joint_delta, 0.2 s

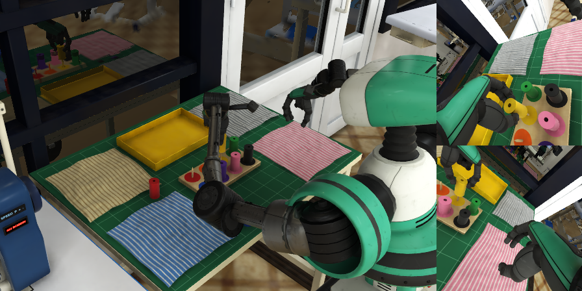R joints 108 75 -92 122 -113 69 -129, 511 -262 950, -1 0 -100, 100 1 -1, 38, tips 15 20 124, 24 73 125, 7 73 125, -10 41 66, -22 39 60. L joints 75 8 -51 70 51 -71 2, 639 -58 906, 1 -4 -100, -73 69 -4, 22, tips 16 -28 124, 24 -66 125, 6 -64 125, -10 -43 56, -22 -41 51. Torso joints 199. Base. Camera -272 853 1764, 58 -58 -57, -68 -73 4

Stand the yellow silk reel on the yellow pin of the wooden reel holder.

R500500500500500500500501t500500500i500500500m500501500r500500500l501500500 L494502499502497505499485t500492498i499504499m500503499r500501500l501500501 B500500500
